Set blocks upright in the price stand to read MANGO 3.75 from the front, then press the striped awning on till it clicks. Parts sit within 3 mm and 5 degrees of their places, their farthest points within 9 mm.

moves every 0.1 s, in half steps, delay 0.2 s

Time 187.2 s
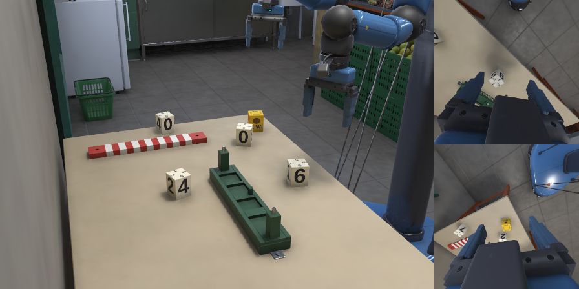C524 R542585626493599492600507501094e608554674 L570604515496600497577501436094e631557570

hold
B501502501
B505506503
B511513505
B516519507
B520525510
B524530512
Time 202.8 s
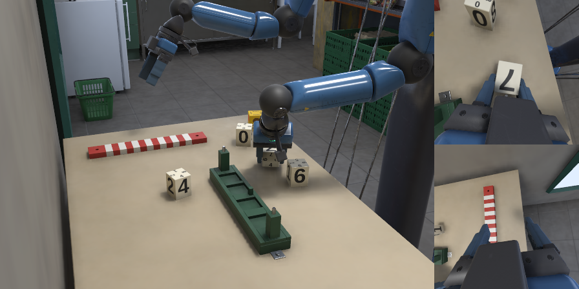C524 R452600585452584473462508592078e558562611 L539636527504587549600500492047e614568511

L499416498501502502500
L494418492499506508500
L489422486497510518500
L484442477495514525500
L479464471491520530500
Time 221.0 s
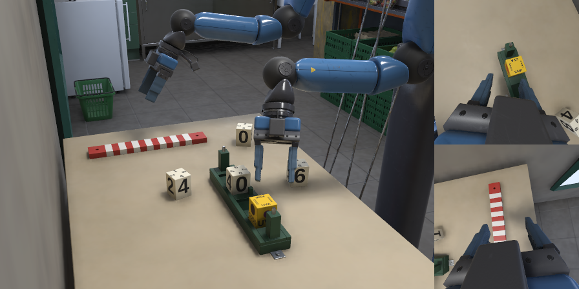C524 R453607572452585478465505594078e558561606 L534617465488582444402500521062e619568512

L530502571502564499500
L531502573502564499500
L532502572502566499500
L534500573502566499500
L532502572502562499500
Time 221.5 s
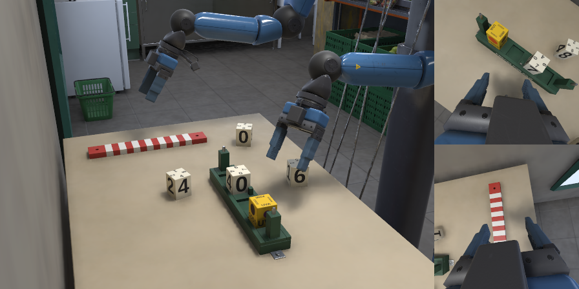C524 R453607572452585478465505594078e558561606 L542617485458583463434500575074e646565515

L529508561502554499500
L523514548502544499500
R499500498 L514516530500528500500
L507518515500514500500
L503512507
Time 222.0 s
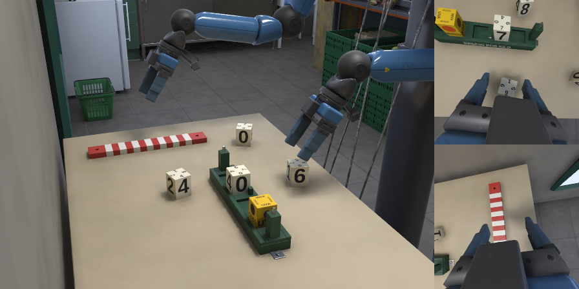C524 R453607572452585478465505594078e558561606 L550619503446584491483500599074e661560517

hold
hold
hold
L499502498
L499508498
L496518498
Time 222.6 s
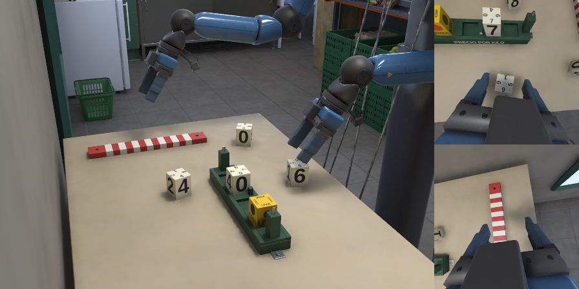C524 R453607572452585478465505594078e558561606 L551621505446584494489500599074e662560517

L493528498
L493538498500502500500
L494544499
L497542500
L500534500502500499460
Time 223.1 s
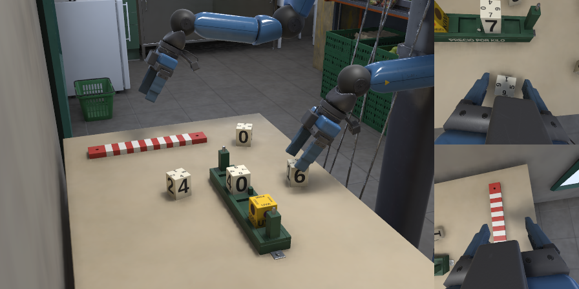C524 R453607572452585478465505594078e558561606 L550628504446584494490500599074e659561517

L500520500502500499460
L500510500500500500460
hold
hold
L500500500500500500475
